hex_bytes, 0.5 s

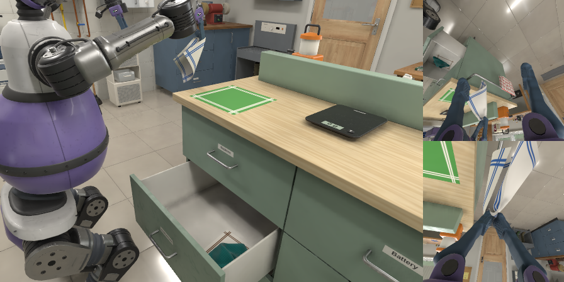R -41 155 1208, 30 90 31, -63 -5 77, 2. L -365 164 1273, 34 94 6, -19 0 98, 100. Camera 1222, 1 47 88, 100 -3 0

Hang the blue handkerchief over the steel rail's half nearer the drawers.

5BF68897E800800800FFF800800800800800800000
